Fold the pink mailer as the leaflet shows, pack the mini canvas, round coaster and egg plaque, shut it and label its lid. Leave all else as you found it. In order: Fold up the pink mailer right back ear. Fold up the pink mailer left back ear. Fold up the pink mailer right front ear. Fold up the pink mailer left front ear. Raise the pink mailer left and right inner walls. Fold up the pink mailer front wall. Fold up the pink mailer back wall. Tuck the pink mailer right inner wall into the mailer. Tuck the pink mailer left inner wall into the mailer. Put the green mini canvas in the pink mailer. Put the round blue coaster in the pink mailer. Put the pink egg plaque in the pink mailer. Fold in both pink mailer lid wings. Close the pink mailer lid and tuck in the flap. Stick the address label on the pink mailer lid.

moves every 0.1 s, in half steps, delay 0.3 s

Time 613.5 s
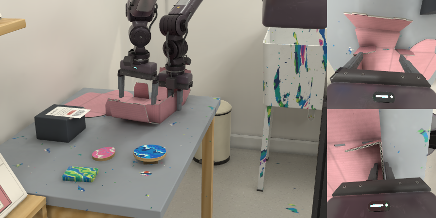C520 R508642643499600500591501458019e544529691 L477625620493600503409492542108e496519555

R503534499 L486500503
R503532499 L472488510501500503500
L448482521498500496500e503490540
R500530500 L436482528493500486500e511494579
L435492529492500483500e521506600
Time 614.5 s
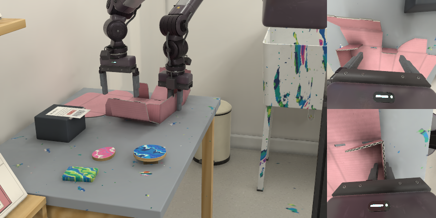C520 R508642643499600501591502458020e544529691 L462623626503600498409504542108e501521576

L515506488
L518486488
L526478486
L534476484
L539480480
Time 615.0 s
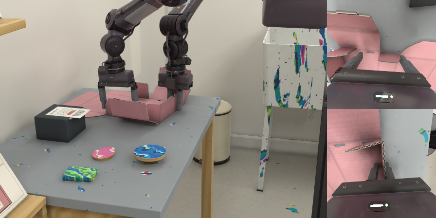C520 R508642643499600501591501458020e544529691 L461635626506600497410507542109e505530582

L546484477
L547490476
L548496474
L548502474
L545508475
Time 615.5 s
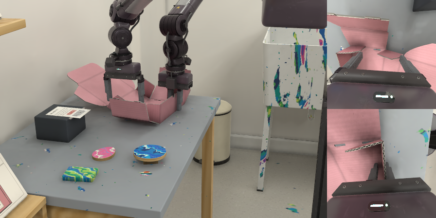C520 R508642643499600501591501458020e544529691 L467627624504600498409504542110e499522569

L539514478
L535518480
L529518481497500493492
L519518486499500497500
L509518489501500503500
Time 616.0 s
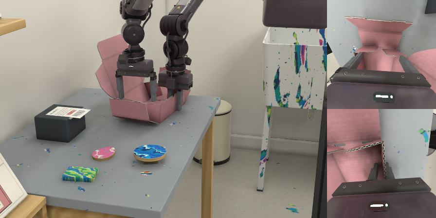C520 R508642643498600501591502458020e544529691 L478624619504600498409504542108e497519560

L504520493
L502520494498500499500
L501520496499500502479
hold
hold
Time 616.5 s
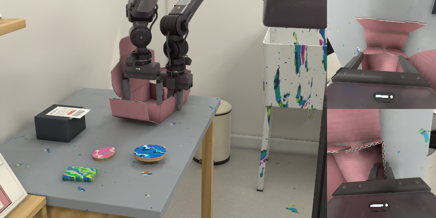C520 R508642643498600501591502458020e544529691 L482626617502600499409502542105e496520556

hold
L491518499502498504500
hold
hold
R504488498498500496509
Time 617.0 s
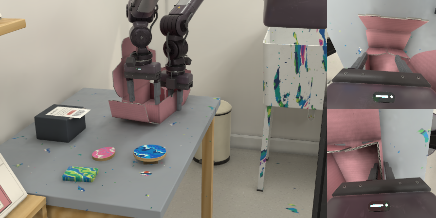C520 R508642643498600501591502458019e544529691 L483626617503600498410504543082e496520557

R507446497
R505408496e505446525
R513398499499504502500e509440527 L498518496
R535426516502524508500e527462546
R557462533503546514500e541486558
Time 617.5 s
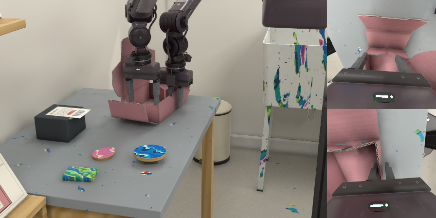C520 R508637643500600500591500458020e544527693 L482626617504600499410504542081e496520556

R564482544502556516500e549498561
R558488550501558517504e552498560
R549494561499556521500
R542498571497554522504
R537502579496554524500
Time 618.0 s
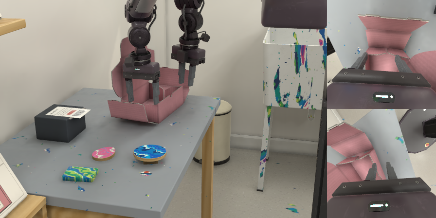C520 R519620649491600503575509434029e553518706 L482626617504600499410504542081e496520556

R531504585495554526504
R529506584494552527500e614506553
R523506582492552526500e615502540
R502506578492552526500
R478508574491550528500
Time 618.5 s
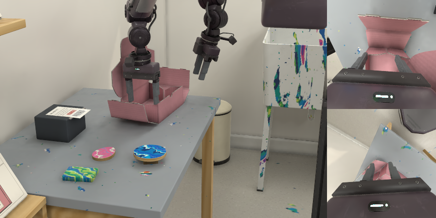C520 R530619669472595509527517405041e576519724 L482626617504600499410504542081e496520556

R445512566489548531500
R415514557489544531503
R396514542491532525500e453514491
R394512519493520517500e429512484
R421498482e429512480
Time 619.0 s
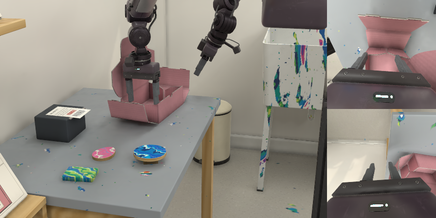C520 R528622690454587520475509404041e600521731 L482626617503600498410504542081e496520556

R454486446499502502500e437512480
R470480433e441512481
R473480432e441514473
R466484428e432518465
R463492418e424524455
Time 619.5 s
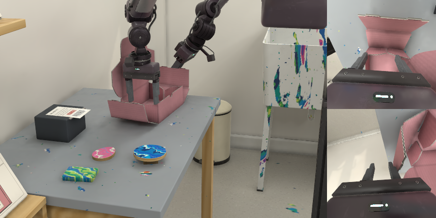C520 R505623691447581524458500409040e585525727 L482626617504600498410504542081e496520556

R463502418e426528449
R466510428e444540451
R479526455e475544469
R494542484500500500497
R503548499
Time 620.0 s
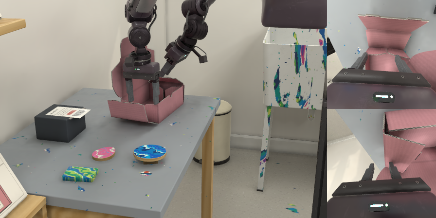C520 R496619671447581524458500409043e567530717 L482626617504600499409504542081e496520556

R503550502500498500489
R504552505
R503546509501500498479
R505530510504500498500
R506518509507500497492
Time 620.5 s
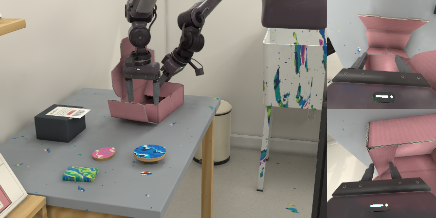C520 R494630665446581524458499409044e563538712 L482626617504600499409504542082e496520556

R507516512510500495500e489504488
R507512512512500493490
R506512509509500494500
R504512505
R504520505
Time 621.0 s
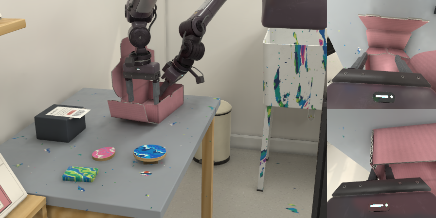C520 R494635667447580527458503409018e563540710 L482626617504600499409504542082e496520556

R504528505
R504536505506502494507
R504538505506502494500
R503536502
R502536504
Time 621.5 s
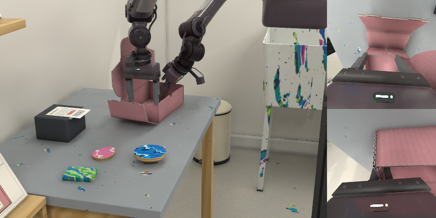C520 R495637668447580528459505409013e562540710 L482626617503600499409504542081e496520556

R501534503
R501532503
hold
hold
hold
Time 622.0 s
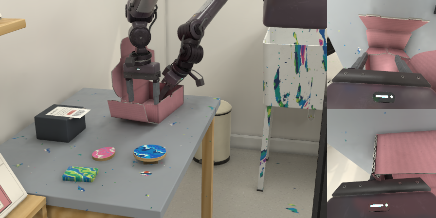C520 R495639668450582528459506409013e562542709 L482626617503600499409504542081e496520556

R501534503
R501536503
R499536504
hold
R498536503
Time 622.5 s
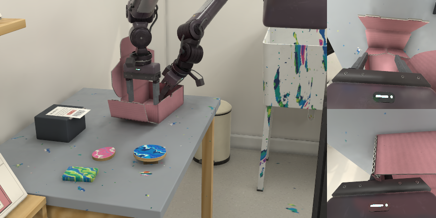C520 R495639668451582528459506409013e562542709 L482626617502600499409502542080e496520556

hold
hold
R498534503
hold
hold
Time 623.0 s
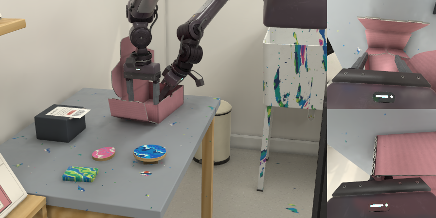C520 R496640668452583528459507409013e562542708 L482626617502600499409502542080e496520556

hold
hold
hold
R494518506504500508500e491494496 L503488495
R490504508501498510500 L505456492501496503480
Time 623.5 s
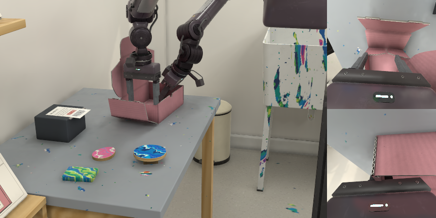C520 R496640668452583528459507409013e562542708 L482626617502600499409502542080e496520556

R491502511 L507420486508476513500
L509404475515454522473
R502504504506502506500 L494428458519442522500
L476464446521438519467
L465484441521438516500e524502413
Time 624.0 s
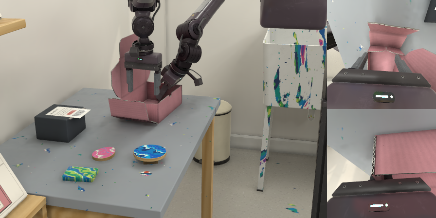C520 R494640669450583526460504409012e562540710 L482615615496600503405495530080e496516549

L460490440522438514464e527506419
L460496445525438514500e529510426
L462502449527440513475
L460510455531442511500
L456518462534444510500
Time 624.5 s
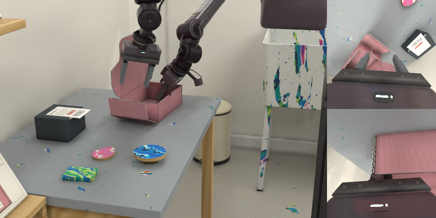C520 R494639669449582526459504409012e562540710 L474606600474595514407479470060e501514523

L455524466536444511500
L459534475536446511500
L469564499531456508500e502536501
L484586528524468506500e481546536
L509556559514484504500e472538551
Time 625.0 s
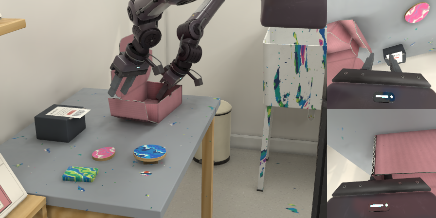C520 R494639669449582526459504409012e562540710 L462610588454586522441489420043e511520506

L532508579
L537480579
L535478571
L537486572e474512562
R502506504 L541494580e473518573
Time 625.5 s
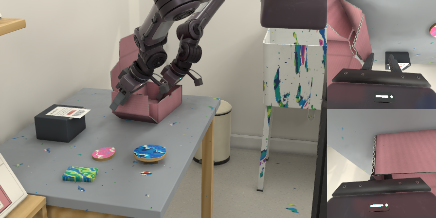C520 R494639669450582526459504409012e562540710 L462622601446580525459500409043e507529513

L539500583e479526579
L536510573e487528575
L520526542e494520549
L507540514500500500497
L501548498
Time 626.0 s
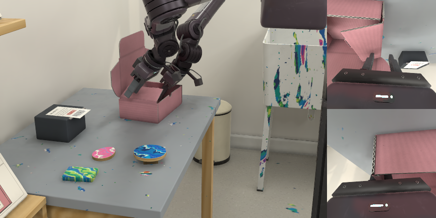C520 R494639669450582526459504409012e562540710 L472619621446580525458500409042e501533530

L501550496500500500490
L499548494
L497544491500500500479
L497528491497500501500
L500514493493502503490e497500515
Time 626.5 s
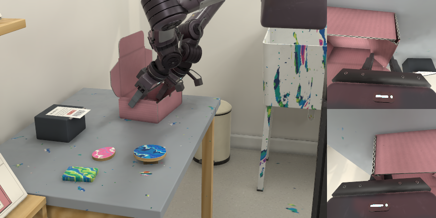C520 R494639669450582526459504409012e562540710 L473631624446580525459500409043e501539537

L501514491489502502500
L501512491486500503490
L500512493
hold
L503518499
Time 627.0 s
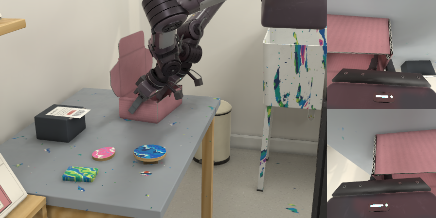C520 R494639669450582527459504409012e562540710 L472635622443580521459495409017e501540539

L503526499494500501500
L503532499494500501496
L504532501496500499500
L504534501
L504536501
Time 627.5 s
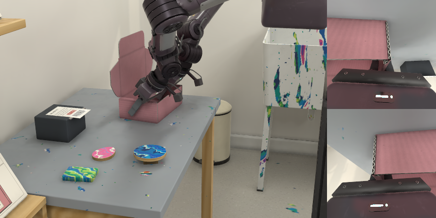C520 R494639669449582527459504409012e562540710 L472637621443580520459493409014e501541540

L503534502
L503532502
L502532504
L502534504
L502532504500502507507
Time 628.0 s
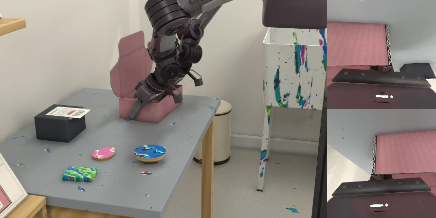C520 R494639669449582527458504409011e562540709 L472639621445581518459492409013e502543541

hold
hold
L502532504
hold
hold
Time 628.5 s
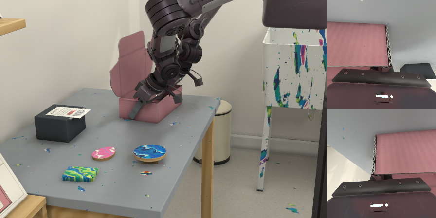C520 R494639669449582527458504409011e562540709 L472640621445582518459492409013e502543541

hold
hold
hold
R496500502502498504524 L498510506507502504522e497494501
R491494503499498504500 L496492507511500502500e494482491
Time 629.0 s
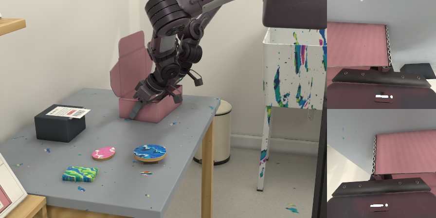C520 R494639669449582527458504409011e562540709 L472640621445582518459492409013e502543541

R490492505 L493486507e496488495
L497490505504502508500
R503496499
R506490499502498501500 L505486496501502503500
R513454494502490494500 L514446493493510496500
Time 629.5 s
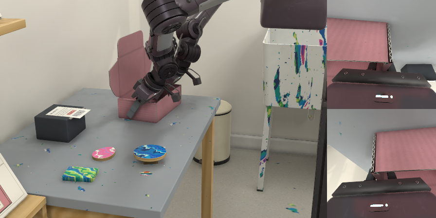C520 R492639670449582526459503409034e562539710 L471639622446582521459497409029e501541540

R522414493500484486500e509460523 L522406485488518490503e491454473
R532402499499482480500e513450528 L518404462486516488500e494446462
R541412515495486478500e524450530 L508426436489508488507
R554442542491496477500 L492460411494498491500
R565470569487506477500 L477490389497490493507
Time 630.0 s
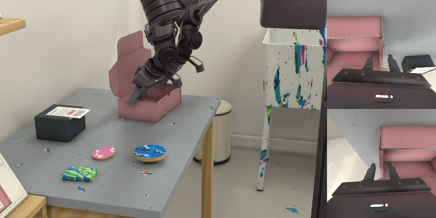C520 R495626669452585521468506406035e564535713 L474625620451584522451494413038e500535535

R571484582483510475500 L474504380500486493500
R567486577484508477500 L474504380502484494507e546480415
R541492546490504486500 L474502383502484497500
R515498514496502495500 L472502382502486497507
L472506379502486494500
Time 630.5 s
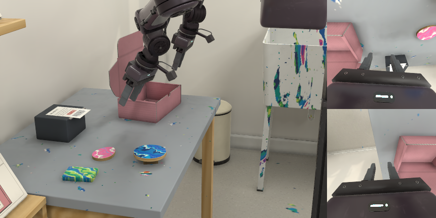C520 R511614685472595511468501405035e580525725 L469618592457589516455494411058e507527513

L472506379502484494507
L472504382501484496500
L474502383501486496507
L474502383501486496500
L474502383501486496507
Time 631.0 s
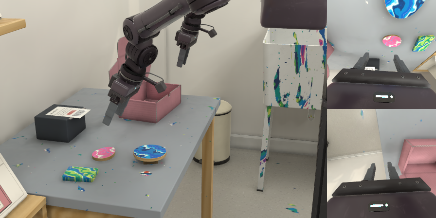C520 R515614688476597508467500406035e586523728 L462619562459590512467498406073e522522493

L474504383501484496500
L476504391502486497500
L485500435501492498500
L497498479
hold
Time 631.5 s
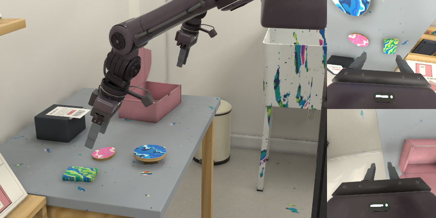C520 R515614688476597508467500406035e586523727 L453620526462592507482500402087e534520485

L504498505
hold
hold
hold
R503498499 L503500502
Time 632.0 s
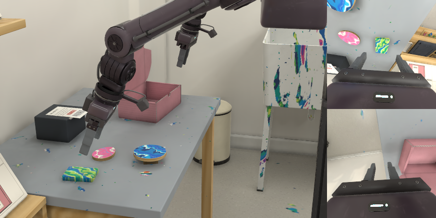C520 R515614688476597508467500406035e586523727 L452620521462592506484500401087e536519484

hold
L503498502
hold
hold
L488532504e466508519
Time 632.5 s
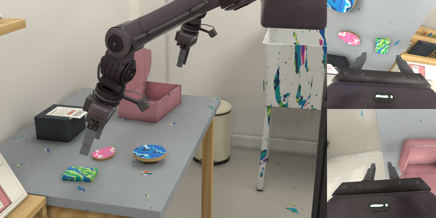C520 R515614688476597508467500406035e586523727 L452621521462592506484500401087e536519484

L473568504e444516535
L465580506498500499500e437528545
L471576505498500499486
L481554504
L492530502
L499510502
